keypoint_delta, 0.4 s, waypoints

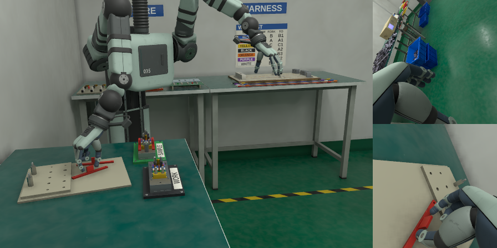R -295 386 931, 0 100 0, -72 0 -69, 19, tips 13 17 104, 13 61 105, 5 36 63, -8 34 56. L 311 180 1356, 0 100 0, -66 0 75, 81, tips 13 10 103, 18 -89 104, 3 -89 105, -11 -90 102. Base. Camera 416, -1 27 96, 100 3 0

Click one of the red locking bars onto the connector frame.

R501500502495500496501500504t500504500i500497500m500500500r500500500 L500500501500499499500499499 B500500500
